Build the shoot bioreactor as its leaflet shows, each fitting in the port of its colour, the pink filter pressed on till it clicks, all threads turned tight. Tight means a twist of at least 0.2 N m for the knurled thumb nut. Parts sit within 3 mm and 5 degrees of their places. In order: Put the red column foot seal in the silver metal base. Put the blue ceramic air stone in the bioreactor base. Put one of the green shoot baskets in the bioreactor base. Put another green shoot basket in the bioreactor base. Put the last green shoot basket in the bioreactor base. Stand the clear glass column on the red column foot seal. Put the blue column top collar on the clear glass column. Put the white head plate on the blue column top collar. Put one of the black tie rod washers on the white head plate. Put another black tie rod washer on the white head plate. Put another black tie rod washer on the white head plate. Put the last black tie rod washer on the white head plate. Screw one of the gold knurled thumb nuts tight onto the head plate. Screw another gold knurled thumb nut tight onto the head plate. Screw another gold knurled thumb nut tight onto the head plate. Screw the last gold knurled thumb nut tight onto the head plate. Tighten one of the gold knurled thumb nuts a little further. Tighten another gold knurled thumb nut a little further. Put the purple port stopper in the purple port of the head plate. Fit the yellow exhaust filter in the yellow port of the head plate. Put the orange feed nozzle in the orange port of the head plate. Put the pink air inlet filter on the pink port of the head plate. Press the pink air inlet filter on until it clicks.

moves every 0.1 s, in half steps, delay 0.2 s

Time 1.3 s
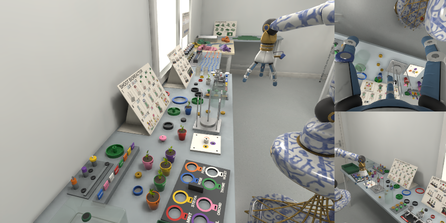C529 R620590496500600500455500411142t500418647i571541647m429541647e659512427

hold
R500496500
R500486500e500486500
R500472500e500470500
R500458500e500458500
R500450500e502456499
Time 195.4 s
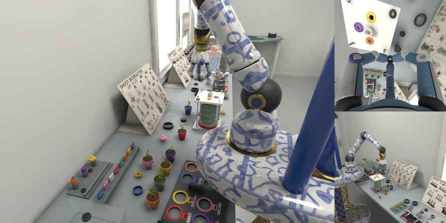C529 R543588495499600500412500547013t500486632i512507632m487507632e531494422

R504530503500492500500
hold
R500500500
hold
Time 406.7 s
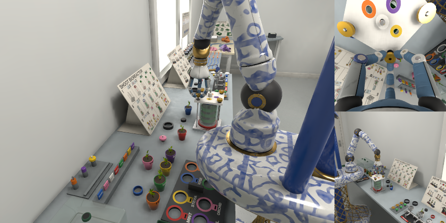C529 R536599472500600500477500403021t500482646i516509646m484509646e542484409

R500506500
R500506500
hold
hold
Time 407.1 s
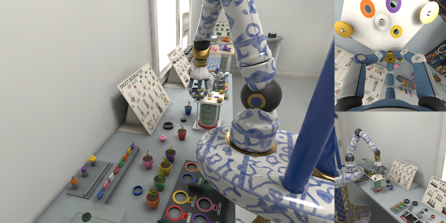C529 R536600472500600500477500403021t500482646i516509646m484509646e541484410

R500502500500546500500i486493493
R500504500498594501500t500511495i487494493m513491493
R500504500498618501500
R500502500500622500500t500510495i487494494e463512491
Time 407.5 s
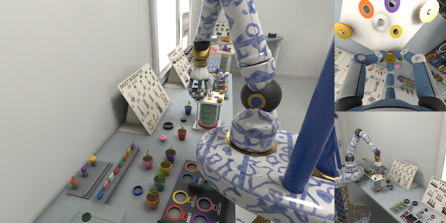C529 R536600472500600501466501406021t500482646i516509646m484510646e541485410

R500502500500622500500m512491493
R500502500500620500500
R500502500498620501500e456520490
R500502500498622501500
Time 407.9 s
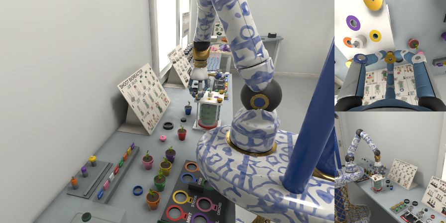C529 R536600472500600501407500463021t500482646i516509646m484510646e535487408

R500502500500622500500
R500502500500620500500e447528490
R500502500500620500500
R498502501498622501500e443538492
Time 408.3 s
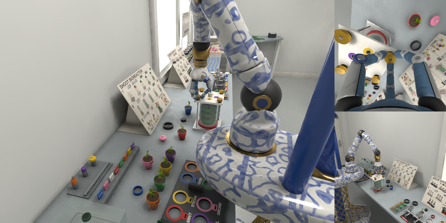C529 R537600472500600500417500556021t500482645i516509646m484510646e523492405

R500502500498622501500
R500502500500620500500e444544494
R498502501500620500500
R498502501500622500500e450548495
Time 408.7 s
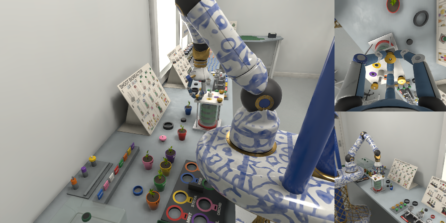C529 R537600472500600500488500599021t500482645i516509646m484510646e512500404

R500502500500622500500
R500504500500620500500e456552499
R500504500499620503500
R499502498498620501500e462552502
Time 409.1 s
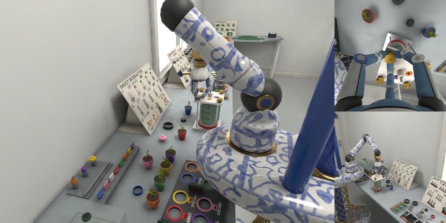C529 R536600472500600500567499574021t500482645i516509646m484510646e503509403

R499502498500622500500
R497502499500622500500e467554502
R499502498500620500500
R500502500498620501500
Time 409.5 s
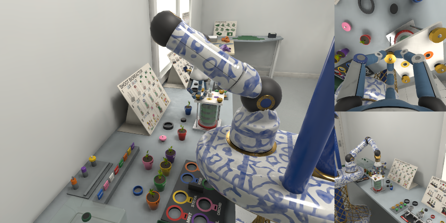C529 R536600472500600501600500497021t500482645i516509646m484510646e496519403

R499502498498622501500e479548507
R499502498498614501500t500509496m511491494
R499502498500574500500
hold
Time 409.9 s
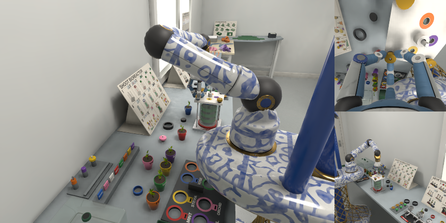C529 R537600472500600500571500430021t500482646i516509646m484510645e493526404

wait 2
Rt500505498i493497497m505496497
Rt500499500i499500500m501500500
Ri501500500m499500500
Rt500499500i501501500m499501500
Rt500498500i501501500m498501500
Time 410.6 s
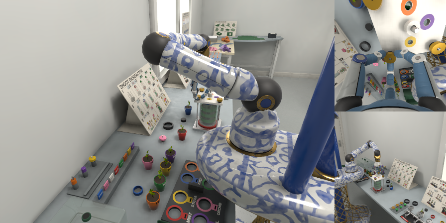C529 R536600472500600501545501411024t500480646i518509646m483510646e491529404

Rt500499500
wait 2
R500500500500476500500
R502498499500430500500e509478500
R503496501500396500500
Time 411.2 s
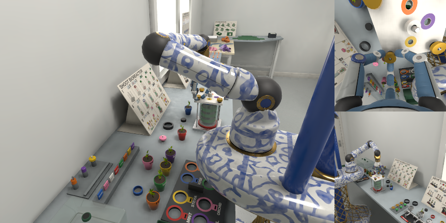C529 R536600472500600501546501411027t500478646i519510646m482511646e491529404

R501498502500386500500
R500500500502384499500i501500500e522458495
R500500500502384499500t500499500i501501500m499500500
R500498500500384500500e526458497
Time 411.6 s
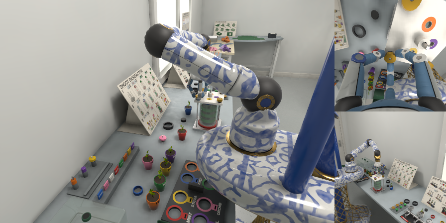C529 R537600472500600500593500464027t500478646i519510646m482511646e495520404

R500498500500384500500i501501500m498501500
R500500500500384500500t500499500i501501500e531456499
R498500501502384499500
R499500503500384500500m499500500e537456501
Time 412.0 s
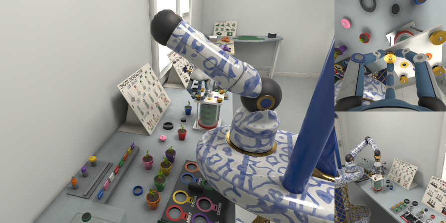C529 R537600472500600500589500545029t500477646i520511646m481511646e501511403

R500498500500384500500m500500501
R500498500500384500500m500500501e543456504
R500498500500384500500
R500500500502384499500e547460506
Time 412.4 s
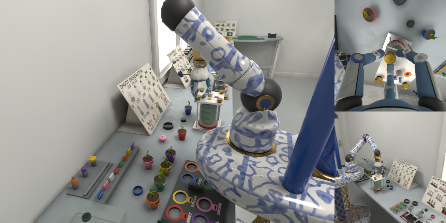C529 R537600472500600500527500596031t500477646i520512646m479512646e510502404

R500500500502384499500
R500500500500384500500e548468508
R500500500500384500500
R500500500500384500500
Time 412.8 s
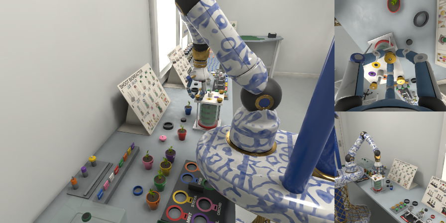C529 R536600472500600501446500584031t500477646i520512646m480512647e520494405

R502498499502384499500e546476509
R500498500502384499500
R500500500500384500500
R500500500500384500500e537486509
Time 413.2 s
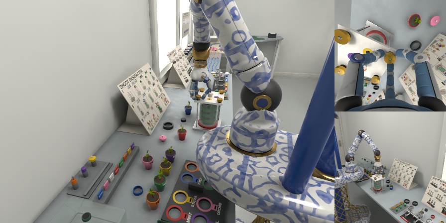C529 R537600472500600501401500517031t500477646i520512646m480512647e530488407

R502500499500384500500
R499500498502384499500t500504501i496498500m505497500
R500498500502384499500
R502500499500434500500t500504500i496498500m505497500
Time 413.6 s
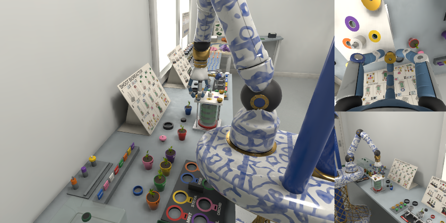C529 R536601472500600500422500438031t500477646i520512646m480512647e538486409

R500500500500524500500t500506500i496498500m501499500e487502498
R500500500500590500500t500501500i496497500
R500500500500614500500t500504498i495497498m507496497
R500500500498618501500t500508496i490495495m512492494e463514491
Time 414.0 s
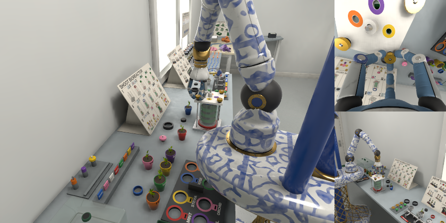C529 R536600472500600500436500423023t500481647i517510647m483510648e538486409

R498500501498618501500t500512494i486493492m516489491
R498500501500616500500i486494492
R500498500500616500500m514490492e456520490
R500498500500616500500i486495493
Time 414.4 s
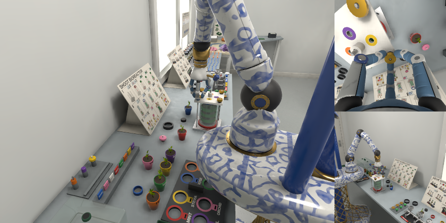C529 R536601472500600500400500497021t500481647i516508647m484510647e530488407

R500500500498616501500e450528491
R500498500498616501500
R500498500500616500500e448534492
R500500500500616500500
